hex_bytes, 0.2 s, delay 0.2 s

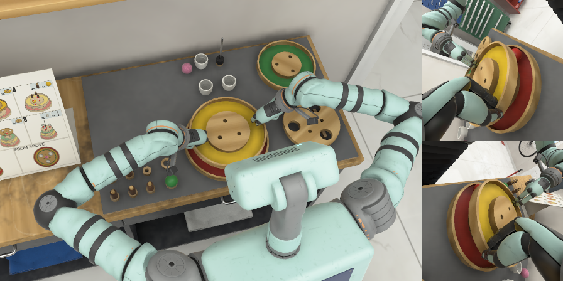R 205 1140 638, 0 95 31, -93 11 -35, 0, tips 13 32 104, 17 44 105, 5 43 105. L 8 1140 559, -11 96 26, -92 0 -38, 0, tips 13 -33 104, 17 -44 105, 4 -44 106. Base. Camera 1226, 4 89 45, 100 -5 0

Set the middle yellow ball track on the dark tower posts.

800800800800800800FFF8008008008008008008008008008067FD803800800800FFF800800800800800800800800800800800800
